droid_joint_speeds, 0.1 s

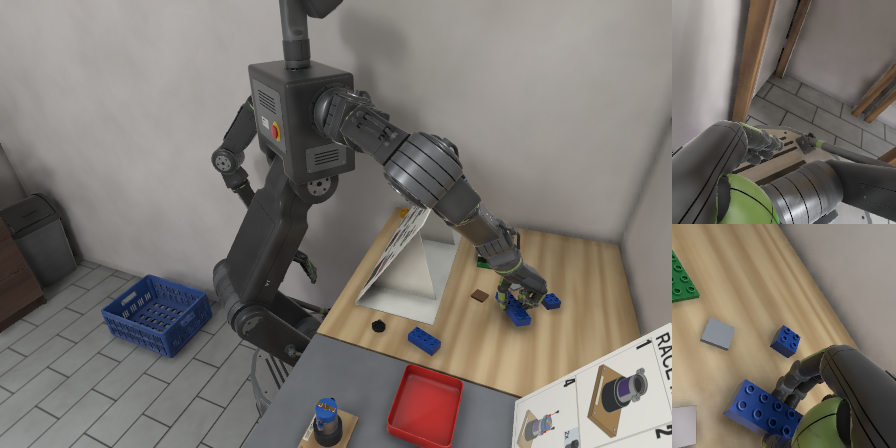R joints 67 104 -113 112 29 -25 72, 281 -526 817, -6 2 -100, 93 -35 -6, 26, tips 15 26 124, 24 66 126, 7 67 125, -9 40 62, -20 39 55. L joints -37 25 -28 68 130 -33 -81, -9 111 556, -35 -70 -63, -94 27 21, 96, tips 15 12 123, 21 -106 124, 4 -106 125, -12 -107 122, -28 -104 102. Torso joints 450. Base. Camera -365 -948 1464, 37 76 -53, 89 -46 -4

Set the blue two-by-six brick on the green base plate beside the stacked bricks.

[-0.02, 0.06, 0.58, 0.38, 0.51, -0.66, -0.17, 0.89, 0.000, 0.000, 0.000, -0.005, -0.010, 0.000, 0.000, 0.000, 0.000, 0.000, 0.000, 0.000, 0.000, 0.000, 0.000, 0.00, 0.00, -0.01, 0.00, 0.00, 0.01, 0.01, 0.00, 0.000, 0.000, 0.000, 0.000, 0.000, 0.000, 0.000, 0.000, 0.000, 0.000, 0.000, 0.000, 0.000, 0.000, 0.000, 0.000, 0.000, 0.000, 0.00]
